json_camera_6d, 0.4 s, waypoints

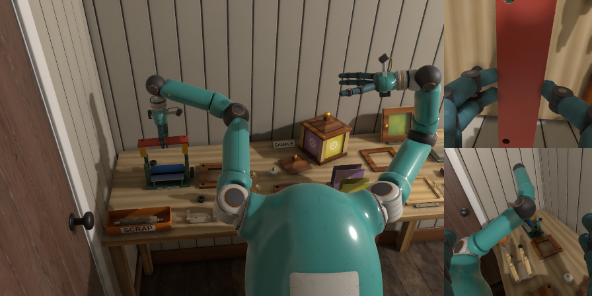R 375 -191 1259, -95 6 29, 24 -43 87, 126, tips 0 -75 146, 12 74 147, -12 74 147. L -225 -32 1567, 2 80 60, 9 60 -80, 40, tips 0 31 145, 12 -26 146, -12 -26 147. Base. Camera 1878, -3 -81 -58
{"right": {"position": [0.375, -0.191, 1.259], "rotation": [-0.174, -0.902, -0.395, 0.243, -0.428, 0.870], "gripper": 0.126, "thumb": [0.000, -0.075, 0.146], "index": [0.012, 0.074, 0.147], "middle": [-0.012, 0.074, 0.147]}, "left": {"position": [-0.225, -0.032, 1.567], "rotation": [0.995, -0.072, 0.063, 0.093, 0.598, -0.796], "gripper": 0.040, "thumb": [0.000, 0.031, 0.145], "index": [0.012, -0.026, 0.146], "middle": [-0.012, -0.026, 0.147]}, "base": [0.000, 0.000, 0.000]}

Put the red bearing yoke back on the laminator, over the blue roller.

{"right": {"position": [0.375, -0.191, 1.259], "rotation": [-0.174, -0.902, -0.395, 0.243, -0.428, 0.870], "gripper": 0.126, "thumb": [0.000, -0.075, 0.146], "index": [0.012, 0.074, 0.147], "middle": [-0.012, 0.074, 0.147]}, "left": {"position": [-0.224, -0.028, 1.585], "rotation": [0.996, -0.072, 0.061, 0.092, 0.603, -0.792], "gripper": 0.025, "thumb": [0.000, 0.010, 0.139], "index": [0.012, -0.007, 0.141], "middle": [-0.012, -0.008, 0.142]}, "base": [0.000, 0.000, 0.000]}
